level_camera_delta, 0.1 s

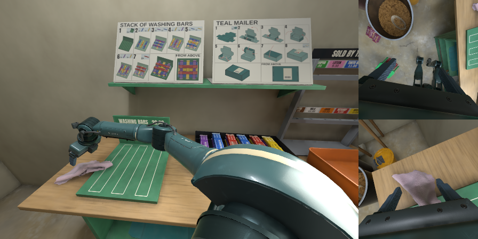R -459 407 440, -52 84 14, 25 0 97, 90. L -454 144 -53, 0 100 0, 57 0 82, 110. Base. Head -55 26. Camera 504, 0 44 90, 100 0 0

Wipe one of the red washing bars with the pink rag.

R500536497500501500500
